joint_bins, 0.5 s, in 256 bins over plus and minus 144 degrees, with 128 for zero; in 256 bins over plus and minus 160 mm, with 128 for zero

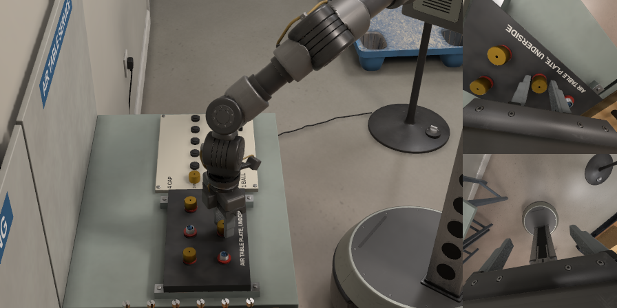R joints 122 10 -84 137 -73 29 -137, 310 -65 1236, 0 0 -100, 0 -100 0, 110. L joints -9 91 -44 58 -42 26 -45, 187 822 916, 0 0 -100, -91 42 0, 36. Torso joints 869. Camera -546 1775 2088, 47 -62 -63, -80 -60 1

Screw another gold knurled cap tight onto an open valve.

128 128 128 128 128 128 128 255 130 128 126 128 127 128 181 83 128
